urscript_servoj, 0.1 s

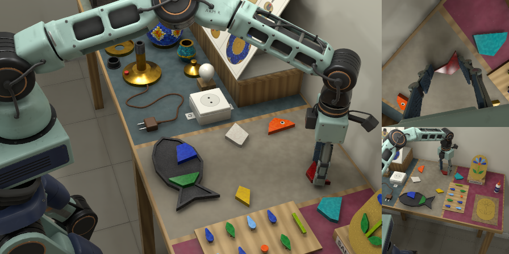R joints 14 71 -47 53 47 71 -13, 594 -357 28, 1 0 -100, -63 -78 -1, 63. Torso joints 379. Camera -96 -925 959, 37 62 -69, 86 -52 0
servoj([0.2364, 1.2414, -0.8220, 0.9282, 0.8284, 1.2373, -0.2258])
rq_move(139)
set_torso([0.379])

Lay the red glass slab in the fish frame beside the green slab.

servoj([0.2346, 1.2280, -0.8244, 0.9309, 0.8222, 1.2469, -0.2246])
rq_move(157)
